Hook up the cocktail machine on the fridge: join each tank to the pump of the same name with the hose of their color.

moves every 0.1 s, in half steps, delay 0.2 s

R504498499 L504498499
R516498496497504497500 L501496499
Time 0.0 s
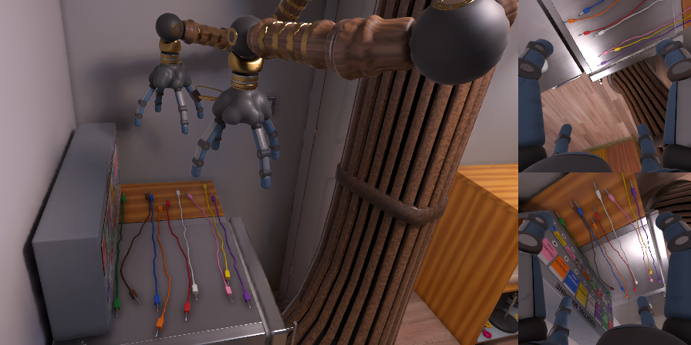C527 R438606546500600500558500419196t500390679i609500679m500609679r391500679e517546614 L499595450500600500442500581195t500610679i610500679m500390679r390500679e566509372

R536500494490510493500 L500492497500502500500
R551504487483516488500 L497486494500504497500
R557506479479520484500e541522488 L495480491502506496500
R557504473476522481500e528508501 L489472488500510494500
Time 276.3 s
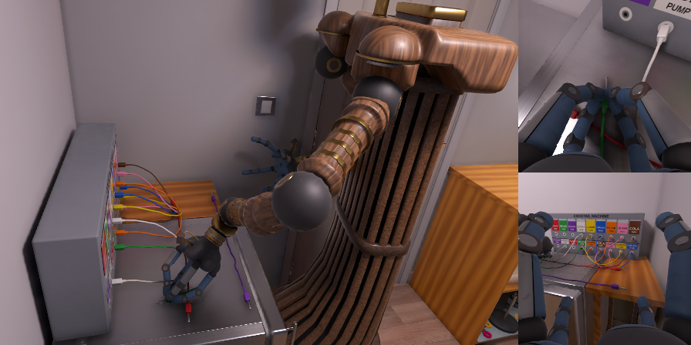C527 R518663590416483448452568555196t500390679i609500679m500609679r391500679e667625611 L461695440446569452416449520008t500512676i511500675m505484677r484505678e530586396

L508458509
L508454509t500500501i499500500m495506498r507495497
L507462507t500502501i503500501m495503499r504495498
L506478506t500502501
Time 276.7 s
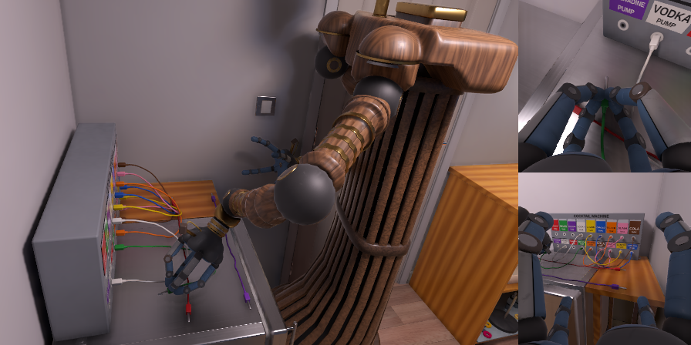C527 R518663590416483448452568555196t500390679i609500679m500609679r391500679e667625611 L462687441446569452416449520008t500512676i511500675m505484677r484505678e531581394

L503488503i502500501
Lt500498499i497500499m496508496r509496496
Lt500496498i493500497m496511495r512496494
hold
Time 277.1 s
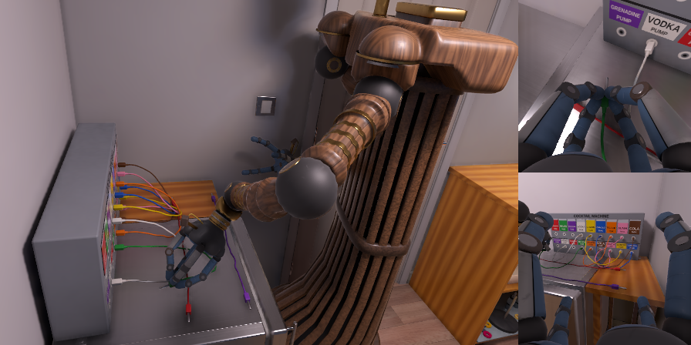C527 R518663590416483448452568555196t500390679i609500679m500609679r391500679e667625611 L463682441446569452416449520011t500514677i514500676m504483678r482504679e531578393

Lm496510495
Lt500502501i503500501m495503498r504495498
L501498504
hold
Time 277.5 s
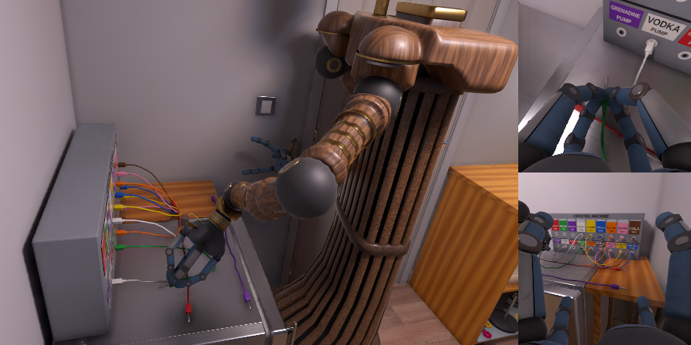C527 R518663590416483448452568555196t500390679i609500679m500609679r391500679e667625611 L463682441446569452416449520008t500512676i511500676m505484678r484505678e531578393

Lt500499500i499500500m496506498r507496497
Lt500496498i494500497m496510495r511496494
Lm496511495r512496494
Li495500497m496510494
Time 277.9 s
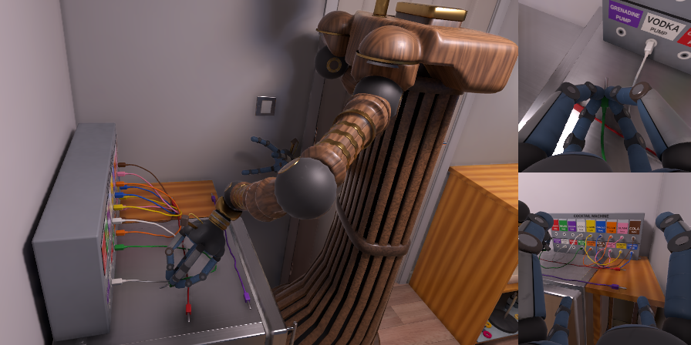C527 R518663590416483448452568555196t500390679i609500679m500609679r391500679e667625611 L463682442446569452416449520010t500513677i513500676m504483678r483504679e531578394

Lt500502501i502500501m496503498r504495498
L501496501m495503499
L498484504500504500500t500502501
L493468507500510500500t500499499i498500499m496507497r508496496
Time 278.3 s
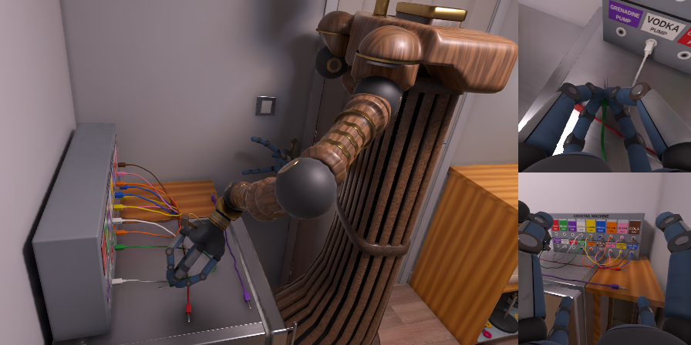C527 R518663590416483448452568555196t500390679i609500679m500609679r391500679e667625611 L463682442446569452416449520010t500513677i513500676m505483678r483505679e531578394

L480446511501516499500t500496498i494500497m496511494r512496494
L464430515503522497500t500496498m496511494e503424492
L449424516502526496500t500498499i497500498m496509495r510496495e502414493
L436426511502526496500t500502501i503500501m495503498r504495498
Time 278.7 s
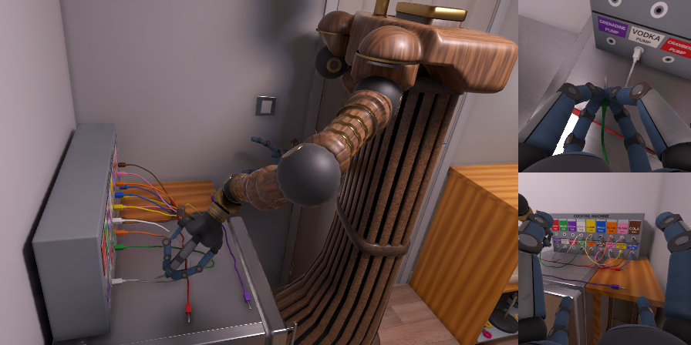C527 R518663590416483448452568555196t500390679i609500679m500609679r391500679e667625611 L459674443443570457418450528009t500512676i511500676m505484678r484505678e531570392

L428442502503526497500
L425462494501524499500t500502501
L441480490501518499500t500499499i498500499m496508497r508496496
L459492489501512499500t500496498i493500497m496512495r512496494
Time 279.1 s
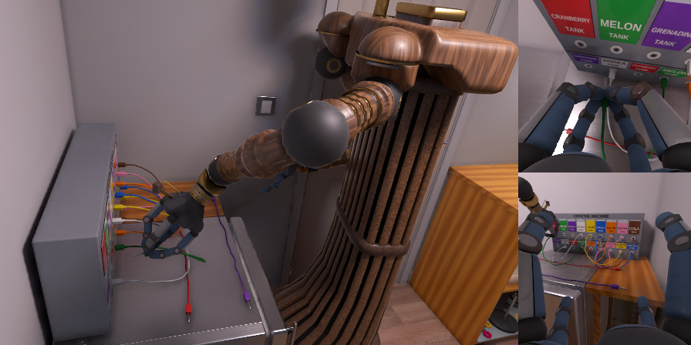C527 R518663590416483448452568555196t500390679i609500679m500609679r391500679e667625611 L444660445438572470423452543011t500513677i514500676m504483678r483504679e530552392

L480496494500508500500t500496498
hold
L501498501t500502501i502500501m495504498r504495498
Li503500501m495503498
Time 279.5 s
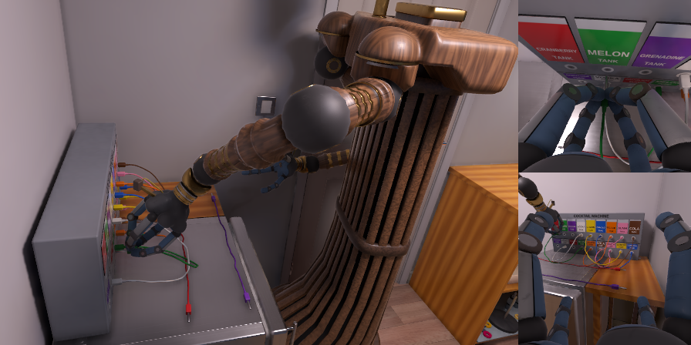C527 R518663590416483448452568555196t500390679i609500679m500609679r391500679e667625611 L436659443436573475427452549008t500512676i511500675m505484678r484505678e530546393

hold
L503498503t500499499i498500499m496507496r508496496
Lt500496498i494500497m496511494r512496494
hold
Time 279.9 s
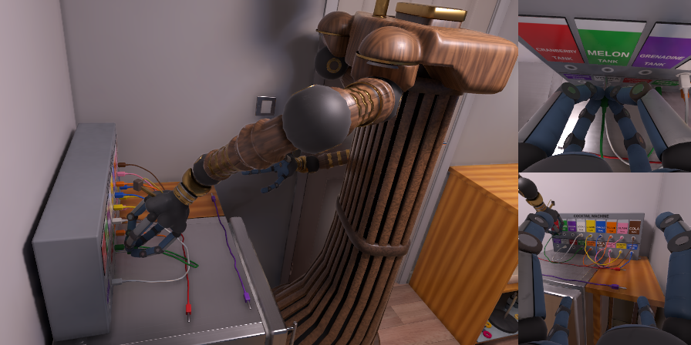C527 R518663590416483448452568555196t500390679i609500679m500609679r391500679e667625611 L436659443436573475427452549011t500514677i513500676m504483678r483504679e530546393

hold
Lt500502501i503500501m495504499r503495498
L501498501501500499500t500499500i499501499m495507497r507495496
L494496500503502492500t500497498i496500497m495511494r511496494
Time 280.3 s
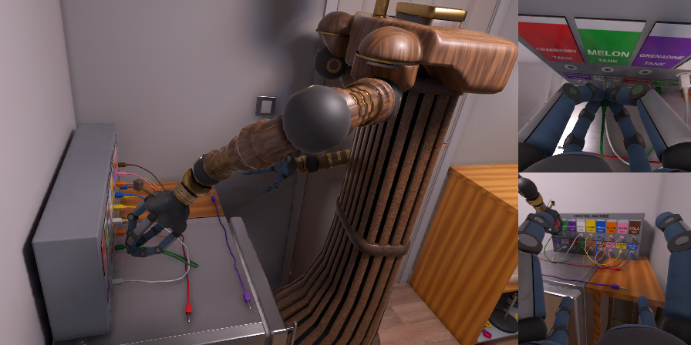C527 R518663590416483448452568555196t500390679i609500679m500609679r391500679e667625611 L436659443436573475427452549009t500512676i511499675m505484678r484505678e530546393

L486494497506506486500
L486496500504504490500
L494496500t500498499m495510495
hold
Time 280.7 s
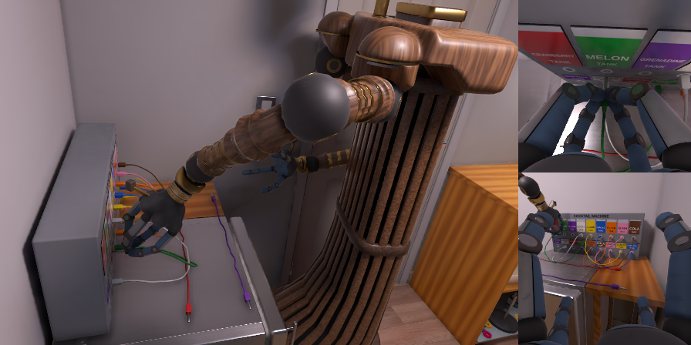C527 R518663590416483448452568555196t500390679i609500679m500609679r391500679e667625611 L434659442440577479425456549008t500512676i511499675m505484678r484505678e529541394

L503498503
L501498504
L494496500500500497500
L490496496
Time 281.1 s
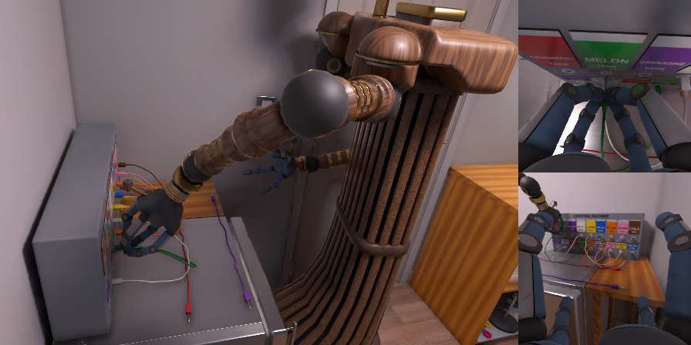C527 R518663590416483448452568555196t500390679i609500679m500609679r391500679e667625611 L433659443441578479425456549008t500512676i511499675m505484678r484505678e529540395

L490502498
L494508500498500504500
L493508498496500510500
L493504498495500515500
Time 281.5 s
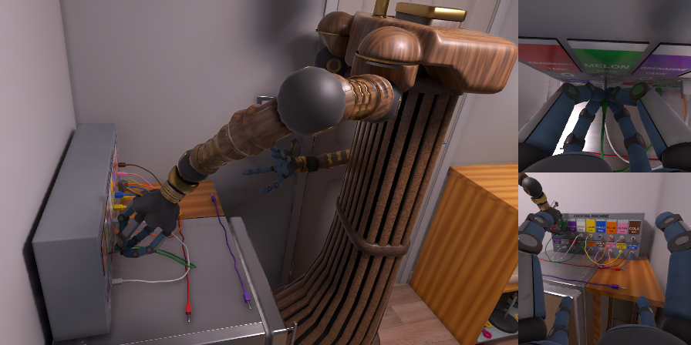C527 R518663590416483448452568555196t500390679i609500679m500609679r391500679e667625611 L431659442442579479424457549008t500512676i511499675m505484678r484505678e527540396

L493500498497500514500
L494500500497500511500
hold
hold
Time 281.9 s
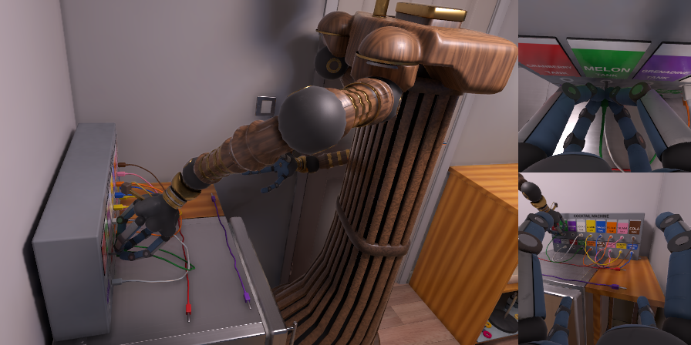C527 R518663590416483448452568555196t500390679i609500679m500609679r391500679e667625611 L429660441435572477429451550008t500512676i511499675m505484678r484505678e529546394

hold
hold
L501498501
hold
